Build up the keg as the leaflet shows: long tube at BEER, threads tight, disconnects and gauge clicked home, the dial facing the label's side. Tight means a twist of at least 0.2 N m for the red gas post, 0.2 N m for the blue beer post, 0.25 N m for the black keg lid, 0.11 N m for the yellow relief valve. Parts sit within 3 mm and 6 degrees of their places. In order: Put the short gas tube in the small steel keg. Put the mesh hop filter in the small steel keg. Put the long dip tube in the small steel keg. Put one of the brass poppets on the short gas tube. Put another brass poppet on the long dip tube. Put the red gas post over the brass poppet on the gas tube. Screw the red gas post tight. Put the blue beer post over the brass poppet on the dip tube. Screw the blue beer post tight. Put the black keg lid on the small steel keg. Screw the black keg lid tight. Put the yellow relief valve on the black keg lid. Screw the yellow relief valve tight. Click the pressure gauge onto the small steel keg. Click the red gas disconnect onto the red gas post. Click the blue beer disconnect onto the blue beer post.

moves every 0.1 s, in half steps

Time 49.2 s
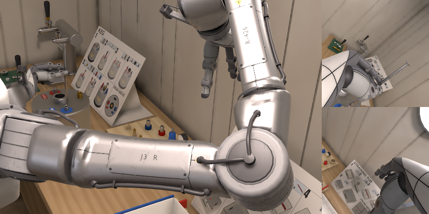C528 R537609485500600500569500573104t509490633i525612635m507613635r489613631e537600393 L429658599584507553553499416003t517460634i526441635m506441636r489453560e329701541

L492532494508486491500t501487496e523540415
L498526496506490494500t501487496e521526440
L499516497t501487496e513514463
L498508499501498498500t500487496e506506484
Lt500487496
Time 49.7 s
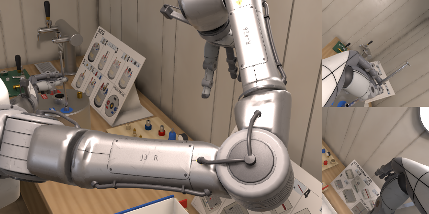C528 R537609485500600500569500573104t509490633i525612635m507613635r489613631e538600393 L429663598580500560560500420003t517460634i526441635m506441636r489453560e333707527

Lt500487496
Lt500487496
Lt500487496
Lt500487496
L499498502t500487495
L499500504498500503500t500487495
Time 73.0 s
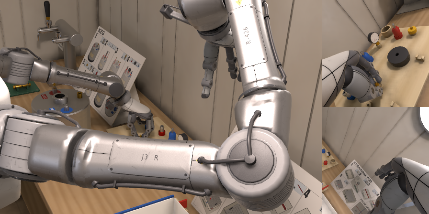C528 R537609485500600500569500573104t509490633i525612635m507613635r489613631e537600392 L490733629500600500400500499008t517462634i525438635m506438636r489457571e393650592

Lt501496500i500505500m500506500
Lt501496500i500505500m500506500
Lt500499499i500501499m500501499
Lt500496498i499502499m500501498r500499498
Lt500495498r500500497
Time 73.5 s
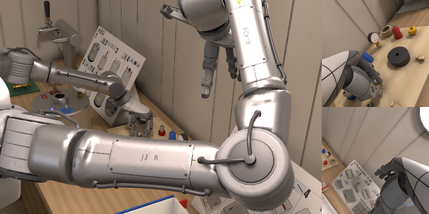C528 R537609485500600500569500573104t509490633i525612635m507613635r489613631e537600392 L490733629500600500400500499002t517460634i526441636m507442636r489457571e393650592

Lt501494499i499503499m500503499r500500497
Lt500495499r500500497
Li500504499
Lr500499498
hold
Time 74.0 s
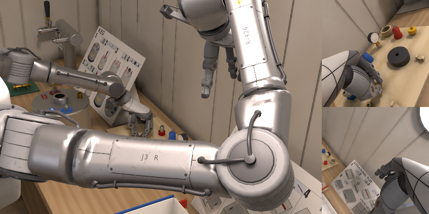C528 R537609485500600500569500573104t509490633i525612635m507613635r489613631e537600392 L490733629500600500400500499001t517459634i526441636m507442635r489456567e393650592

hold
L498490499
L498482499
L497470498500502500500
L497460498500506500500e497476508
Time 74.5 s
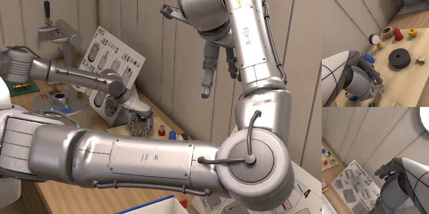C528 R537609485500600500569500573104t509490633i525612635m507613635r489613631e537600392 L490731629500600500400500499001t517459634i526441636m507443635r489456566e392648593

L494438498501514498500e494464516
L491418496499524497500
L481400492498530499500
L473390487500532500500
L462388482500534500500
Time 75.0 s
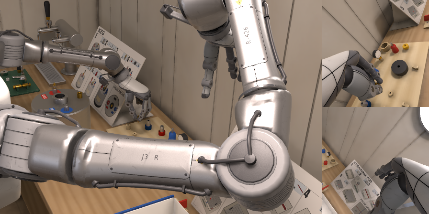C528 R537609485500600500569500573104t509490633i525612635m507613635r489613631e537600392 L487709628501600501402501520001t517459634i526442636m507443635r489456566e385637598

L451394477498536499500e462450520
L436406469497536501500e450452517
L425414464497536501500e438456514
L412428458497536501500e428468510
L405442455497536501500e426474506
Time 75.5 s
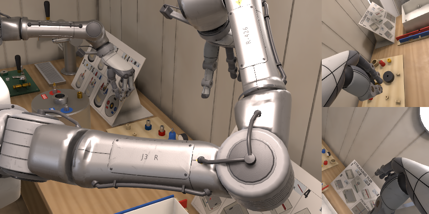C528 R537609485500600500569500573104t509490633i525612635m507613635r489613631e537600392 L471686619502600502413501550001t517459634i526442636m507443635r489456566e368625603

L400458452497534501500e424476502
L395466451497534501500e426478499
L394472450497536501500e427480494
L396476450497536501500e429478491
L406484454494532501500
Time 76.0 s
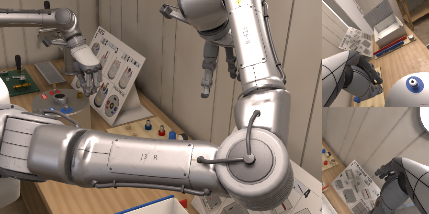C528 R537609485500600500569500573104t509490633i525612635m507613635r489613631e537600392 L445677607504600501433502574001t517459634i526442636m507443635r489456566e346617602

L416492460496528502500
L436502469497522501500
L457510478497516501500
L477514487
L491514496499504502500
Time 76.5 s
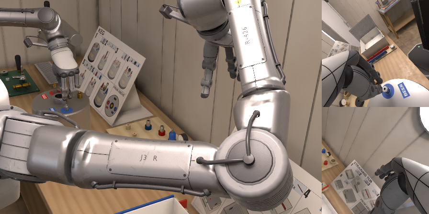C528 R537609485500600500569500573104t509490633i525612635m507613635r489613631e537600393 L430678600504600499446503584001t517459634i526442636m507443635r489456566e336616600

L497510498499502502500m500501500
hold
hold
hold
L500500500
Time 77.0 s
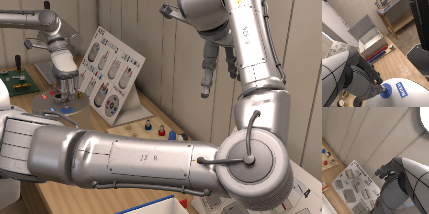C528 R537609485500600500569500573104t509490633i525612635m507613635r489613631e537600393 L430680600503600498447503585001t517459634i526441636m507442636r489456566e336617600

L500502500
L500504500
hold
L498504499
L498506499
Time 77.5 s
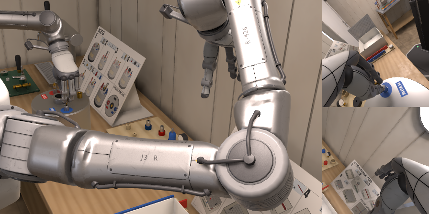C528 R537609485500600500569500573104t509490633i525612635m507613635r489613631e537600393 L430681600503600498447503585001t517459634i526441636m507442636r489456566e336617600

L498506499
L498506499
L499504497
L499502497
hold
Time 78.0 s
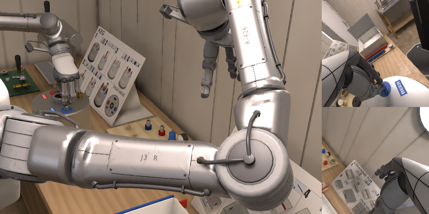C528 R537609485500600500569500573104t509490633i525612635m507613635r489613631e537600393 L430682600503600498447503585001t517459634i526441636m507442636r489456566e337618600

L497500498
hold
hold
Lt501497499m500502499
Lt500499500i500501500m500501500
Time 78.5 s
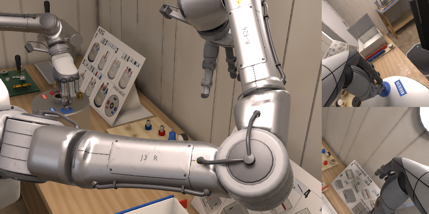C528 R537609485500600500569500573104t509490633i525612635m507613635r489613631e537600393 L430683600503600498447503585001t517459634i526441636m507442636r489456566e336618600

L498496499t500501500i500499500m500499500
hold
Lt500501500i500499500m500498500
Lt500501500i500499500
Lt500503500i500496500m500496500
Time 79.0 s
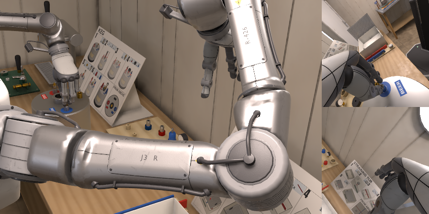C528 R537609485500600500569500573104t509490633i525612635m507613635r489613631e537600393 L430682600503600498447503585004t517460634i526440636m507441636r489456566e336618600

Lt499506500i500492500m500491500r500500502
Lt499509500i499490500m500489500r500501503
Lt498511500i499489500m500489500r500501504
Lt498512500i499490500m500490500r500501503
Lt498512500i500489500m500490499r500500502
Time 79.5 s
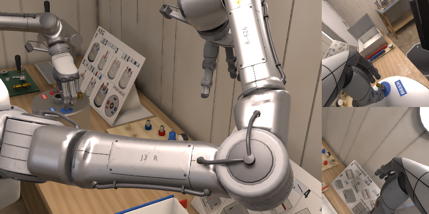C528 R537609485500600500569500573104t509490633i525612635m507613635r489613631e537600393 L430682600503600498447503585027t515471634i525428636m507428636r489457569e336618600

Lt498512500i500489500m500489500
Li500492500m500492500r500500501
Lt499504500m500495500
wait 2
Lt500499500
hold
L498496499
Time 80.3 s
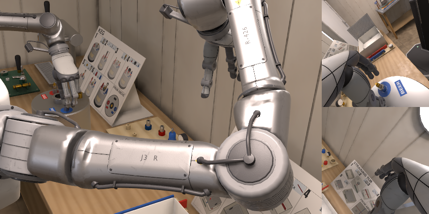C528 R537609485500600500569500573104t509490633i525612635m507613635r489613631e537600393 L430682600503600498447503585053t513484634i525415636m507415636r489457571e336618600

L498492499
L498484499
L499478497
L499470497
L498466499
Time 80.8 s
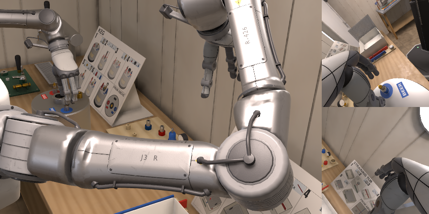C528 R537609485500600500569500573104t509490633i525612635m507613635r489613631e537600393 L430678600503600498447503585052t513483634i525415636m507415636r489457571e336617600

L498470499
L498480499e506488502
L498488499
hold
hold
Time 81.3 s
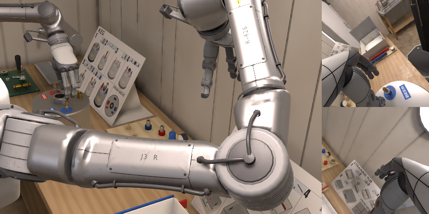C528 R537609485500600500569500573104t509490633i525612635m507613635r489613631e537600392 L430674600503600498447503585052t513483634i525415636m507415636r489457571e336614600

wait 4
L498500499
hold
hold
hold
B501500495
B503503481
L501498498 B506506463
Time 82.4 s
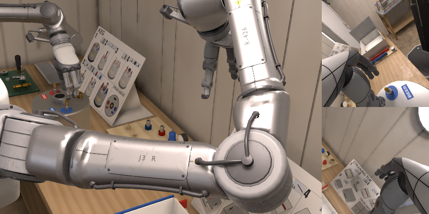C528 R537609483500600500569500572104t509490633i525612635m507613635r489613631e536600390 L432674600503600498448503585052t513483634i525415636m507415636r489457571e339614602

B509509449
B510510444
B509509449
B506506463
B503503482
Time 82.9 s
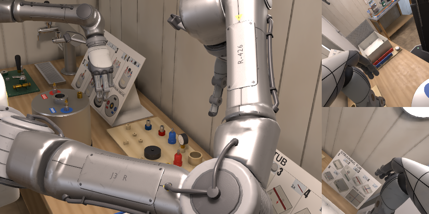C528 R541609463500600500581500558104t509490633i525612635m507613635r489613631e524600372 L459674597502600498465503593052t513483634i525415636m507415636r489457571e366614614

hold
hold
hold
hold
hold
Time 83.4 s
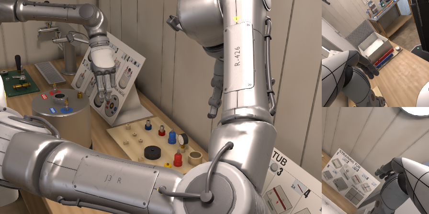C528 R541609462500600500582500557104t509490633i525612635m507613635r489613631e523600371 L460674596502600498465503594052t513483634i525415636m507415636r489457571e368614615

hold
hold
L502492504500490500500
L512488511500480500500
L521494519500470500500
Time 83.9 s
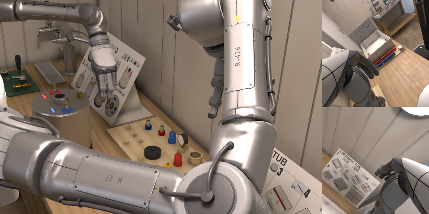C528 R541609462500600500582500557104t509490633i525612635m507613635r489613631e523600371 L461673598502600498459503591052t513483634i525415636m507415636r489457571e367613615

L530508527500462500500
L541522539500446500500
L551530549501434498500
L555538554503426499500
L557542555503422499500e516508501
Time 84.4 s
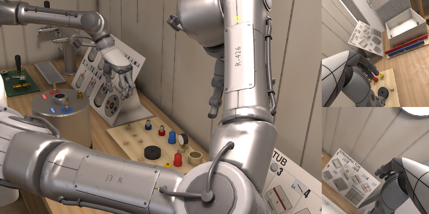C528 R541609462500600500582500557104t509490633i525612635m507613635r489613631e523600371 L473679609501600499420502560052t513483634i525415636m507415636r489457571e368616615

L559544556501420498500
L560544554501420498500
L556548552503420499500
L558548551504420498500
L558550551504420498500
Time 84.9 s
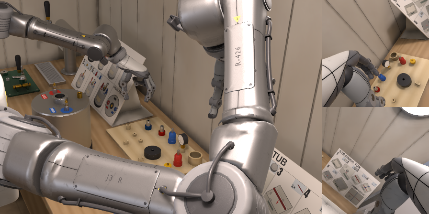C528 R541609462500600500582500557104t509490633i525612635m507613635r489613631e523600371 L489691623500600499400500493052t513483634i525415636m507415636r489457571e377623615

L556552552504420498500
L555556551504420498500
L554560548503420499500
L549564545503420499500
L546566543503420499500
